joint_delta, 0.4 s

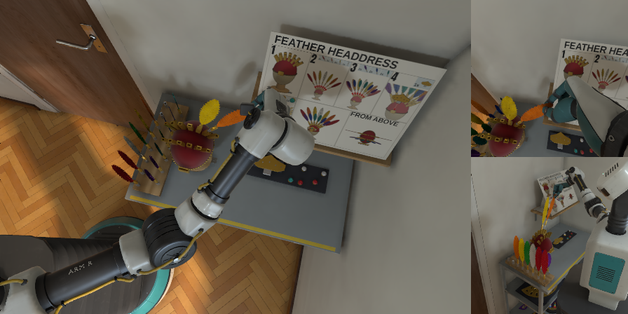R joints 57 64 53 71 -88 2, 472 -652 473, 20 49 -85, 93 -36 1, 0, tips 16 38 124, 17 51 125, 7 45 63, -10 43 56, -22 42 51. Torso joints 449. Base. Camera 140 -614 1171, 28 0 -96, 3 -100 1

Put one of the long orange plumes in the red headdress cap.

R458513528532520516500t502511497i502489495m500499501r500500501l501499501 B500500500
